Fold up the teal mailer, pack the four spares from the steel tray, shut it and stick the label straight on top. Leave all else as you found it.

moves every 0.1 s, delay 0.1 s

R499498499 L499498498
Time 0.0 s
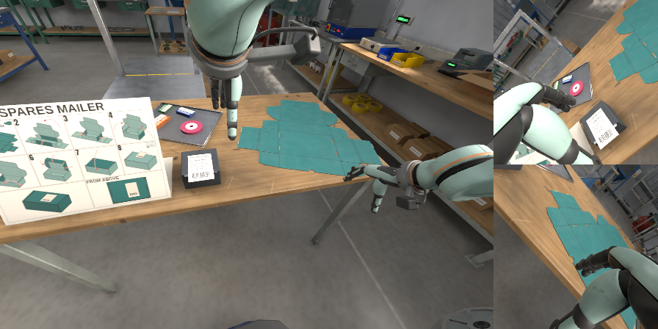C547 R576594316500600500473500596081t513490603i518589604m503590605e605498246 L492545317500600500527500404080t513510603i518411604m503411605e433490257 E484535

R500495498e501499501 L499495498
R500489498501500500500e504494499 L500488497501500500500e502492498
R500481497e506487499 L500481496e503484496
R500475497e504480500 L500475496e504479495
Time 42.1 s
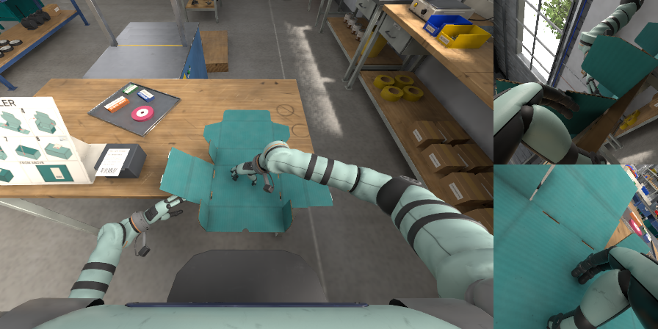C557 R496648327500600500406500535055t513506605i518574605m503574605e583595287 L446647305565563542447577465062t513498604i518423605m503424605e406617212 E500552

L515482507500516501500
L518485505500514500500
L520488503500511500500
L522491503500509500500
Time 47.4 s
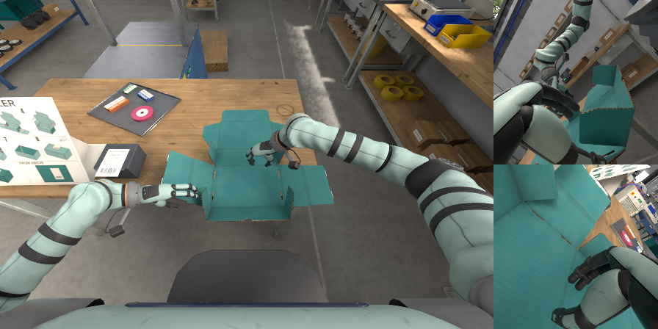C558 R512631336501600505402500519032t513516604i518560605m503562605e595581290 L457623302544589512415545473062t513498604i518424605m504423605e380599234 E500552

R522487515502494500500m500501500 L541490528497498510500e518506562
R522489515502494500500 L543499528497498510500e526508559
R522492516501495499500 L542507527497498510500e533508555
R522496518502495499500 L540514526497498511500e538508548
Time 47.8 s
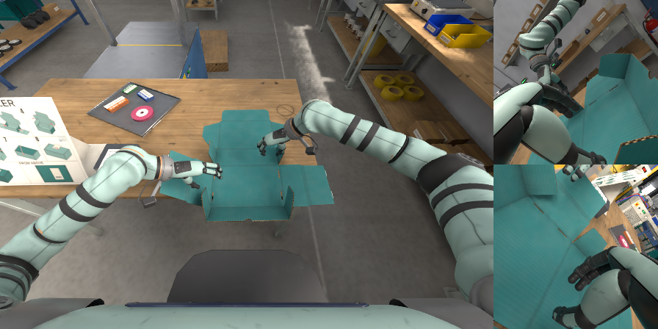C558 R521626343500600507400499510033t513516604i518562605m503562605e597577290 L474621314529595508410530469062t513498604i518424605m504423605e390601260 E500552

R521499518502494500500 L538521525497499511500
R518504518502494500500 L535527524497499511500
R514509518502495500500 L532531523497498511500
R507510513501497499500 L529535521497498511500
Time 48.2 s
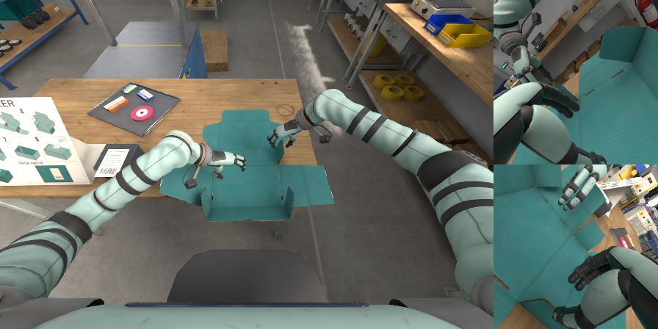C558 R530627352499600510400499501033t513516604i518562605m503562605e595578291 L489631326512599503407513466062t513498604i518424605m504423605e407604276 E500552

R502509508 L525536518498499510500
R500508506 L515528510499500506500
R499507506 L506519502500500503500
R498507506 L502516498
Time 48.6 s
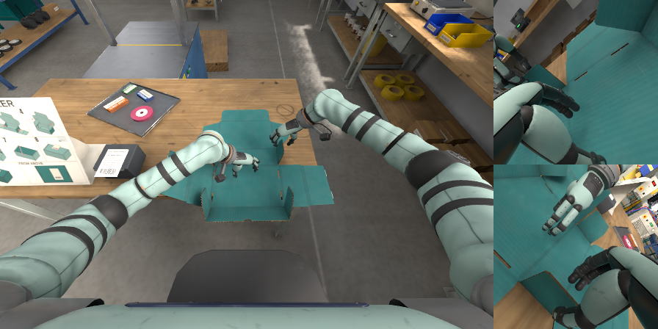C558 R531632356500600510400500499033t513516604i518562605m503562605e590580292 L497645332501600500407501464062t513498604i518424605m504423605e418605280 E500552

R499507505 L500513498
R499504503 L500507499
R500500501
hold
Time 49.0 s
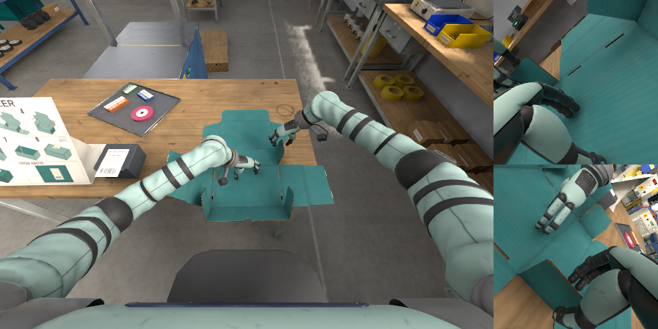C557 R531635359500599510400500499033t513516604i518562605m503562605e588581294 L498648333500600501407501464062t513498604i518424605m504424605e419606280 E500552

hold
Lt500499500
hold
R499499500 Li499499500m499499501
Lt499498501
hold
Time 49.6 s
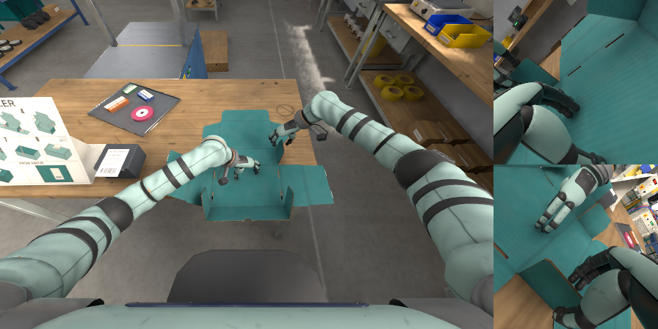C557 R531635359500599510400500499033t513516604i518562605m503562605e588581294 L498648333501600501407501464062t513499604i518424605m503424605e419606280 E500552

hold
hold
Rt500502500i500498500m500497500 Lt500497500i500502500m500500501
R500498500t500504500i500495500m500495500 Lt500492500i500505500m500502500
Rt500504500m500495500 Lt500486500i500509500m500504500
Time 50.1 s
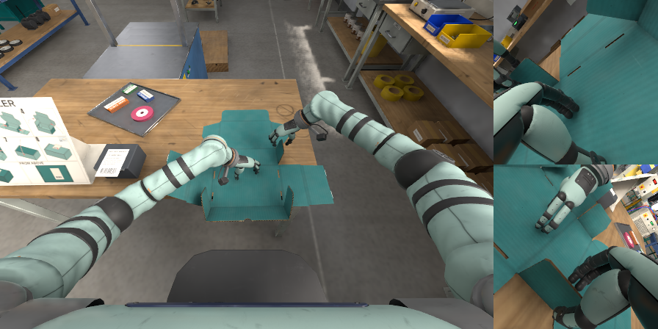C557 R531635359500599510400500499029t513518604i518560605m503560605e588581294 L498648333500600501407501464061t513499605i517425605m504424605e419606280 E500552

Rt500504500i500495500m500495500
R499499500t500503500i500495500m500495500 Lt500489500i500505500m500503500
Rt500503500i500495500m500495500 L499506498t500492500i500502500m500500501
Rt500504500i500495500m500495500 Lt500495500i501500500m500499500
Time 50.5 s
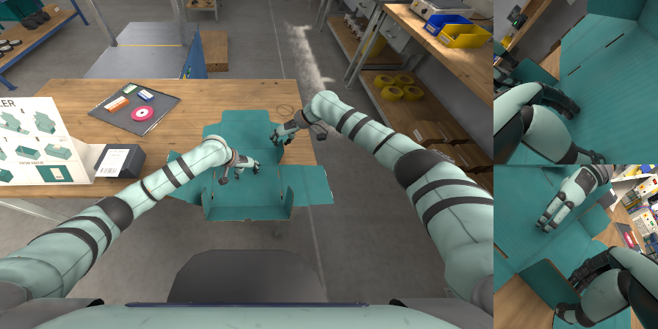C557 R531635359500599510400500499019t513522604i518554605m503553605e588581294 L498648333500600501407500464056t513496605i517427605m503426605e419606280 E500552

Ri500495500m500495500 Lt500497500
Rt500504500i500495500m500495500 Lt500498500i500499500m500499500
Rt500504500i500495500m500495500 Lt500499500
Rt499504500i500495500m500495500 Li500498500m500498500
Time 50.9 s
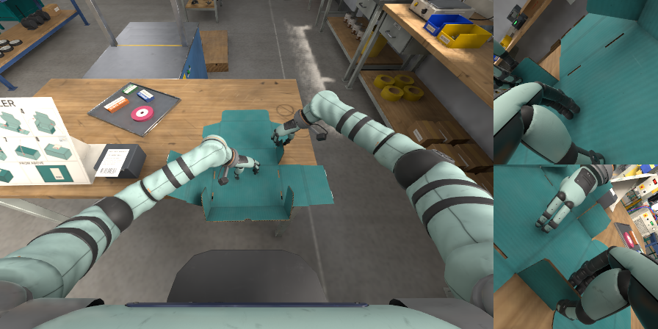C557 R531635359500599510400500499009t513526604i518548605m503547605e588581294 L498648333500600501407500464057t513496605i517427605m504426605e419606280 E500552

R500498499501500500500t499504500i500495500m500495500 Lt500500501
R498494492504500500500t500504500i500495500m500496500
R496490485507500500500t500504500 Lt500501500m500499501
R496489481509500501500t501506498i500495498m500497498
